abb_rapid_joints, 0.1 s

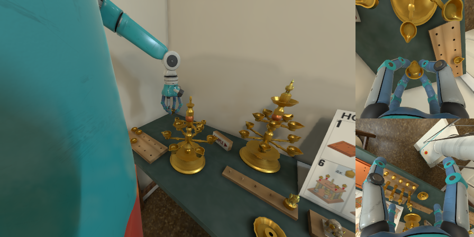R joints 64 47 -69 137 76 -94 6, 276 -150 251, 0 0 -100, -8 100 0, 126, tips 0 -73 123, 72 0 123, 0 72 123, -72 0 123. L joints 54 95 -85 100 95 -56 59, 355 544 182, 0 0 -100, -74 -68 0, 26, tips 0 20 123, 20 0 123, 0 -20 123, -20 0 123. Torso joints 554. Base. Head 60 28. Camera 121 79 416, 44 76 -47, 87 -50 0
T_ROB_R: MoveAbsJ [64.3,46.8,-69.2,137.1,75.7,-94.3,5.8], vmax, fine, tool0;
T_ROB_R: g_MoveTo 126.1;
T_ROB_R: Set_thumb [0.0,-72.6,123.2];
T_ROB_R: Set_index [72.4,0.0,123.3];
T_ROB_R: Set_middle [0.0,72.4,123.3];
T_ROB_R: Set_ring [-72.4,0.0,123.3];
T_ROB_L: MoveAbsJ [54.1,94.7,-84.8,100.1,94.5,-55.8,58.8], vmax, fine, tool0;
T_ROB_L: g_MoveTo 26.3;
T_ROB_L: Set_thumb [0.0,19.6,123.4];
T_ROB_L: Set_index [20.3,0.0,122.7];
T_ROB_L: Set_middle [0.0,-20.1,122.9];
T_ROB_L: Set_ring [-19.6,0.0,123.3];
Set_torso [554.3];
Set_base [0.0,0.0,0.0];
Set_head [60.1,28.2];

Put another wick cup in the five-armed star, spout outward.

T_ROB_L: MoveAbsJ [59.6,90.8,-82.6,100.1,94.2,-62.3,81.3], vmax, fine, tool0;
T_ROB_L: g_MoveTo 11.5;
T_ROB_L: Set_thumb [0.0,9.0,118.8];
T_ROB_L: Set_index [7.8,0.0,116.7];
T_ROB_L: Set_middle [0.0,-7.4,116.9];
T_ROB_L: Set_ring [-5.6,0.0,117.0];
Set_base [-0.1,0.0,0.0];
